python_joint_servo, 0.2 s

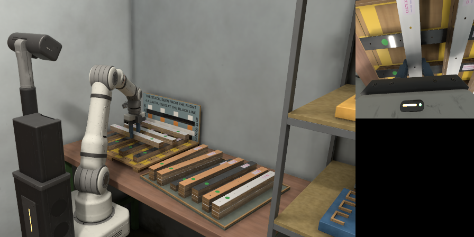R joints -22 16 103 0 62 -61, 511 182 91, -1 -1 -100, 99 -12 -1, 34. Torso joints 313. Base. Camera -692 -918 694, 79 54 -30, 57 -82 2
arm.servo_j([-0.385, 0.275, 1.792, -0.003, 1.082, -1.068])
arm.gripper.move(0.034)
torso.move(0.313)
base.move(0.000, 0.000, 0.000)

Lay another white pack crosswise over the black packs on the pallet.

arm.servo_j([-0.390, 0.280, 1.797, 0.001, 1.070, -1.076])
arm.gripper.move(0.000)
